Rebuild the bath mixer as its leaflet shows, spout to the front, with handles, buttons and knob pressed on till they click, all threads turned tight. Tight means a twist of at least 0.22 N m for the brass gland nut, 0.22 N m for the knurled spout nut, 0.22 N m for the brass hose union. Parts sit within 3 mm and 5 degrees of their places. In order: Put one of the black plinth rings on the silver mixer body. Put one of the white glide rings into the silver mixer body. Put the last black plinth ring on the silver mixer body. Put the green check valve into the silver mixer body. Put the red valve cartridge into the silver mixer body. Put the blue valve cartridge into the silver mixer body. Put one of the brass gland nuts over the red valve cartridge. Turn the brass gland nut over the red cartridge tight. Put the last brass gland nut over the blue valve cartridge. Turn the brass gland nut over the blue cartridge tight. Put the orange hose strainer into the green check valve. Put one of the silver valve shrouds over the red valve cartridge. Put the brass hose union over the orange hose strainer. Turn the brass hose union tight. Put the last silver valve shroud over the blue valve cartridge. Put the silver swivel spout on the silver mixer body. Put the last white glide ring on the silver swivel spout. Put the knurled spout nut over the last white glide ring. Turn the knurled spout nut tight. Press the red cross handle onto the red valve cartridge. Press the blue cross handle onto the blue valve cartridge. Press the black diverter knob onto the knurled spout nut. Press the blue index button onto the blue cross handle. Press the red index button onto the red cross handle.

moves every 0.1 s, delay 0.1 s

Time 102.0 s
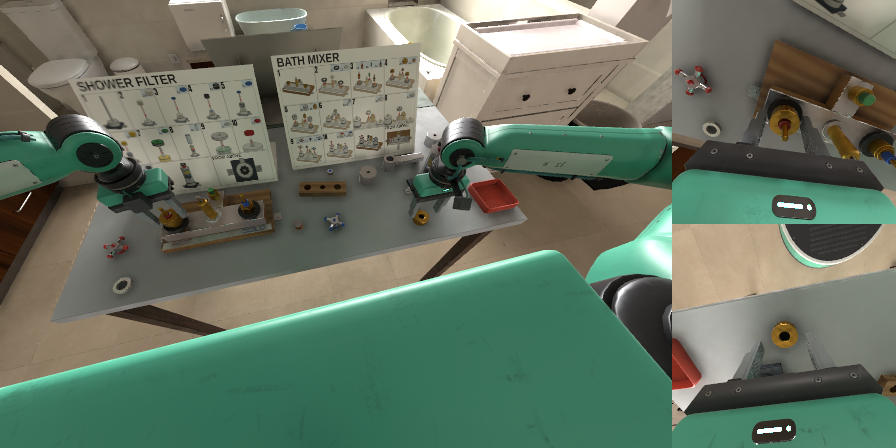C558 R558624337500600500403500477062e644555304 L400616325499600500588501548050e343543253

L500499499501443500500e500497500
L500499499501444499500
L500499499500443499500
L500499499500444500500e501498503
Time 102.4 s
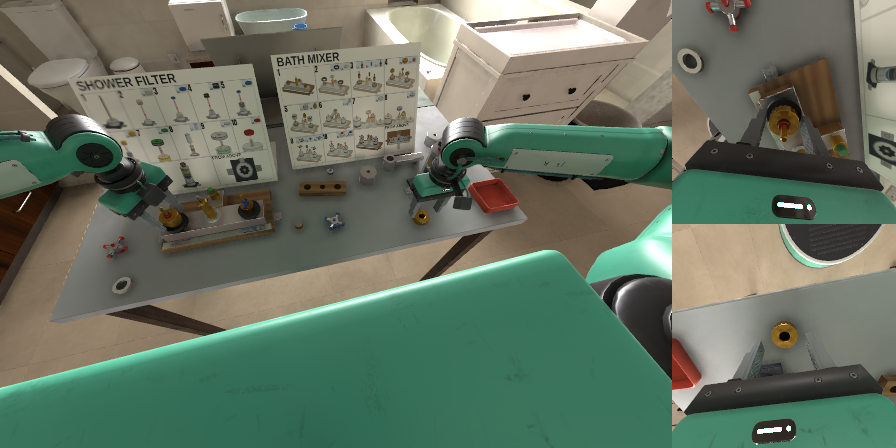C558 R558624337500600500403500477062e644555304 L400616325500600500514500599050e343543253

L500500499500444500500
L500499499500444500500e501497502
L500499499500444499500
L500499499501444499500
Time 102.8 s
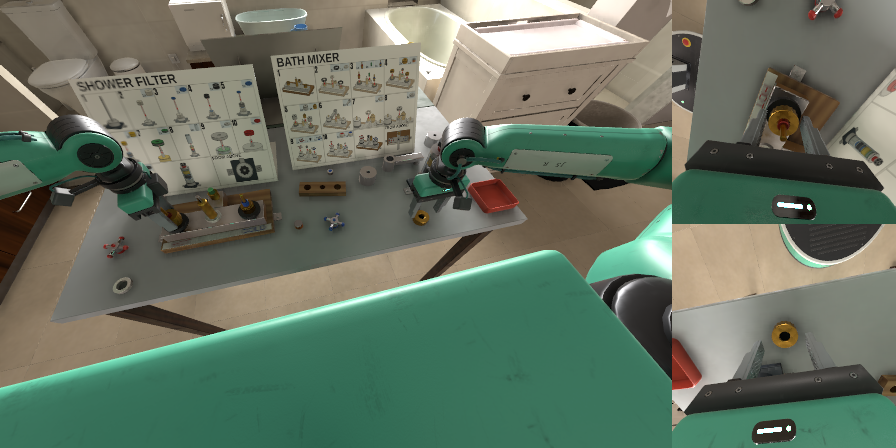C558 R558624337500600500403500477062e644555304 L399616325499600499437500577050e344542253

L500500499500443500500e501499503
L500499499500443500500
L501498500500444500500e501498503
L500500499501444499500
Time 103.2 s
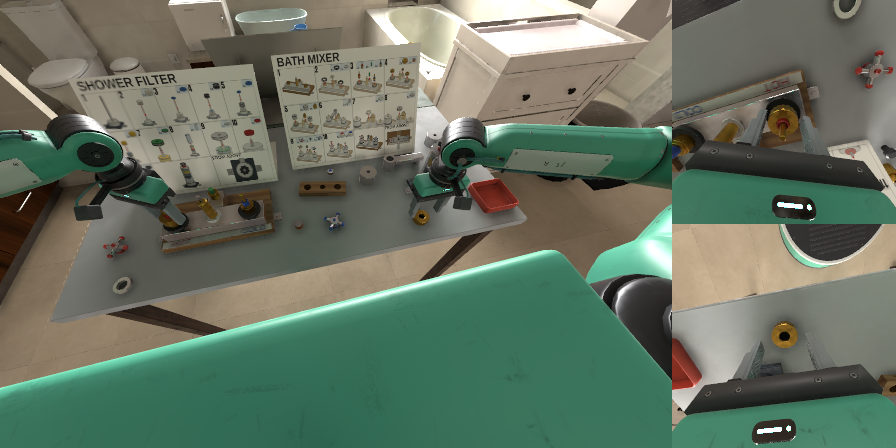C558 R558624337500600500403500477062e644555304 L400616325499600499401499515050e344542253

L500499499501444499500e501497501
L500499498500444499500
L500499499500444500500
L500500499500444500500e501498502
